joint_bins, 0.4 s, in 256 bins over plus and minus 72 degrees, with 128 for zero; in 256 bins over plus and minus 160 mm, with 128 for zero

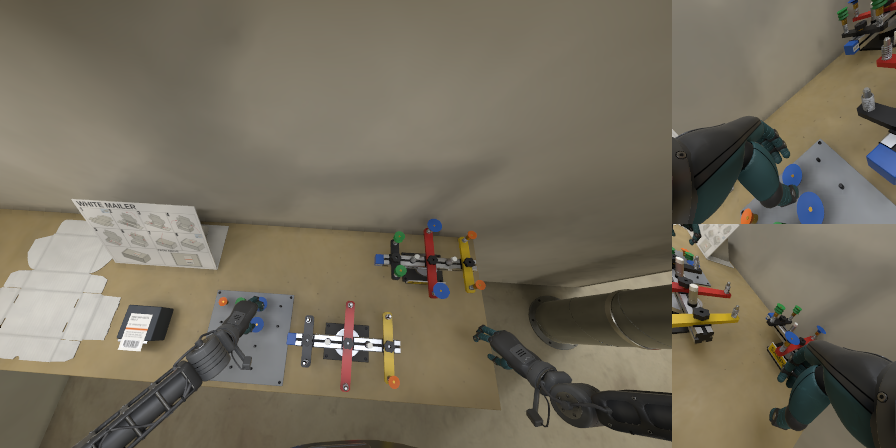R joints -42 102 -49 119 -78 -39 147, 156 -428 1053, 1 0 -100, 93 38 1, 38, tips 15 20 124, 24 73 126, 6 74 125, -10 40 66. L joints -31 52 -28 117 -8 -34 49, 274 252 996, 0 1 -100, -96 27 1, 40, tips 15 -20 124, 23 -74 125, 6 -74 125, -10 -40 66. Torso joints 696. Base. Camera 219 -3 1836, 40 -2 -92, -5 -100 0

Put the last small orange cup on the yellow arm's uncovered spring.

128 128 128 128 128 128 128 101 128 128 128 128 128 128 128 128 128 128 128 128 136 135 130 107 140 145 131 105 128 128 128 128 128 128 128 128 128 128 128 128 128 128 128 128
